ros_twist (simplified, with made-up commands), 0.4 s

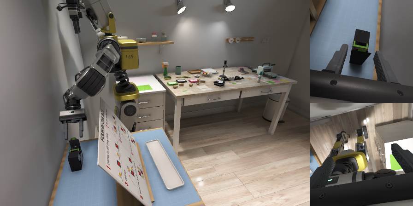R 228 -170 1310, 0 0 -100, 0 -100 0, 110. L 261 436 905, 2 78 -63, 100 -2 0, 51. Base. Camera 80 1128 1372, -25 -86 -44, -96 28 -1

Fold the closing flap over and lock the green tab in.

right_twist: {linear: {x: 0.000, y: 0.000, z: 0.000}, angular: {x: 0.00, y: 0.00, z: 0.00}}
right_gripper: {position: 0.110}
left_twist: {linear: {x: 0.003, y: 0.014, z: -0.005}, angular: {x: 0.03, y: 0.00, z: 0.00}}
left_gripper: {position: 0.031}
cmd_vel: {linear: {x: 0.000, y: 0.000}, angular: {z: 0.000}}
